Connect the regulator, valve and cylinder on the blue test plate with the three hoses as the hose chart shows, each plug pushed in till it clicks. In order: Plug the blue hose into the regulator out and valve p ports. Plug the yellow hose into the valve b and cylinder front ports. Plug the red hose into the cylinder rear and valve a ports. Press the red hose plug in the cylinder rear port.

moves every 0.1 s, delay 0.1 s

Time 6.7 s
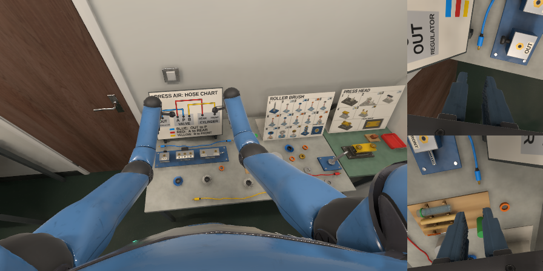C556 R541687392518598501490500599023e542627312 L432686383482598508509510401024e443630298

R500512500e500514500 L500512500e500514500
R500518500e500520500 L500519500e500520500
R500523500e500521500 L500524500e500521500
R500526500e500520500 L500526500e500521500
R500523500e500520500 L500523500e500520500
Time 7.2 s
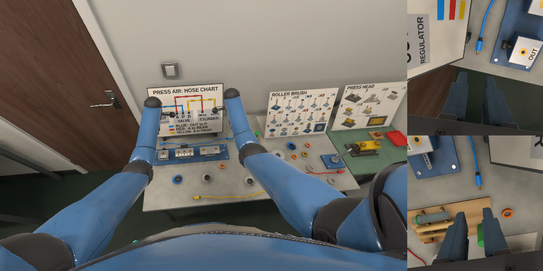C556 R541688392518598501490500599023e542625312 L432688383482598508509510401024e443629298

R500520500e500520500 L500519500e500520500
R500519500e500520500 L500518500e500520500
R501519499e501521500 L500519500e500520500
R501520499e501521499 L500520500e500521500
R500521500e500521500 L500521500e500521500
